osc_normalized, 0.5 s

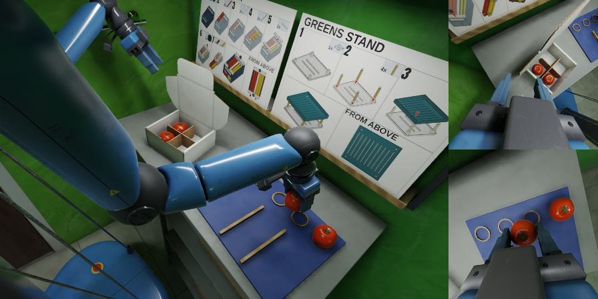R 530 -406 91, 28 -10 -96, -34 -94 0, 56. L 546 210 236, 38 -46 -80, -77 -63 0, 50. Base. Camera 75 -508 631, 57 46 -68, 68 -73 7

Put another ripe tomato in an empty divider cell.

[-0.027, 0.688, 0.109, 0.006, -0.021, 0.180, -0.14, 0.000, 0.000, 0.000, 0.000, 0.000, 0.000, -0.07, 0.000, 0.000, 0.000]
